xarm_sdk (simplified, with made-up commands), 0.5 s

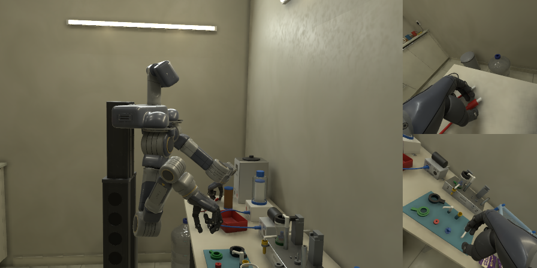R 273 -370 193, 0 0 -100, 99 16 0, 23, tips 15 28 124, 24 66 126, 7 66 125, -10 40 66, -21 40 59. L 331 550 21, 12 16 -98, 87 -49 3, 25, tips 15 -26 125, 24 -67 125, 6 -66 125, -10 -40 66, -22 -39 60. Base. Camera 274 -1431 622, -2 99 -10, 100 3 2
right.set_servo_cartesian([272.8, -370.2, 192.8, 179.7, 0.1, 99.3])
right.set_gripper_position(205)
right.move_thumb(15.1, 27.5, 124.1)
right.move_index(23.7, 65.8, 125.6)
right.move_middle(6.6, 65.7, 125.0)
right.move_ring(-10.0, 40.3, 66.1)
right.move_little(-21.1, 39.5, 59.3)
left.set_servo_cartesian([331.4, 549.9, 20.9, 178.4, -11.6, 61.0])
left.set_gripper_position(221)
left.move_thumb(15.2, -26.4, 124.8)
left.move_index(24.0, -66.9, 125.4)
left.move_middle(6.2, -65.6, 125.3)
left.move_ring(-9.9, -40.0, 65.8)
left.move_little(-21.7, -38.7, 59.9)
base.move(0.0, 0.0, 0.0)

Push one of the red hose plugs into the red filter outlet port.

right.set_servo_cartesian([272.7, -370.8, 192.6, 179.7, 0.0, 99.3])
right.set_gripper_position(202)
right.move_thumb(15.1, 27.6, 124.1)
right.move_index(23.7, 65.9, 125.6)
right.move_middle(6.5, 65.5, 125.0)
right.move_little(-20.8, 39.5, 59.3)
left.set_servo_cartesian([331.6, 548.9, 11.1, 178.2, -11.6, 61.0])
left.set_gripper_position(228)
left.move_thumb(15.0, -26.2, 125.0)
left.move_middle(6.1, -68.4, 126.0)
left.move_ring(-10.0, -40.4, 66.0)
left.move_little(-21.5, -38.8, 59.5)
